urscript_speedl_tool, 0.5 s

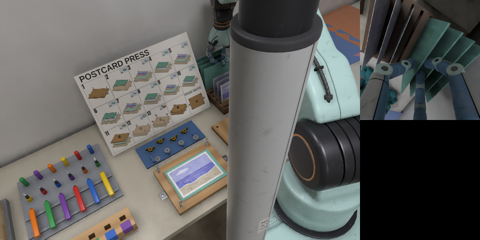R 108 652 881, 0 100 0, -51 0 86, 18, tips 0 -17 147, 15 9 147, -14 9 147. Base. Camera 1559, -6 75 66, 100 8 0

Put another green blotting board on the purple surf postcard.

speedl(in_tool([-0.001, -0.002, 0.017, 0.00, 0.00, 0.00]), a=5)
rq_move(224)
set_thumb([0.000, 0.000, 0.000])
set_index([-0.003, 0.000, 0.000])
set_middle([0.000, 0.000, 0.000])
set_base([0.000, 0.000, 0.000])
